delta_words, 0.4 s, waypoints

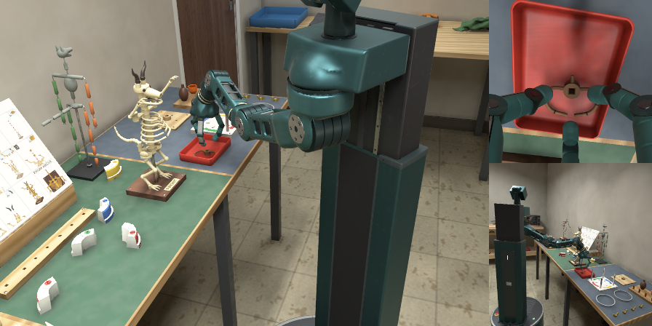R -167 746 1475, -3 100 2, 72 4 -69, 43, tips 0 -30 153, 25 15 153, -26 15 152. Base. Camera 1592, -2 50 87, 100 4 0

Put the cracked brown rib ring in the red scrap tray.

R right 22 up 65 near 42 tipnear 1 open 27t500487500i512507500m488507500 B500500500
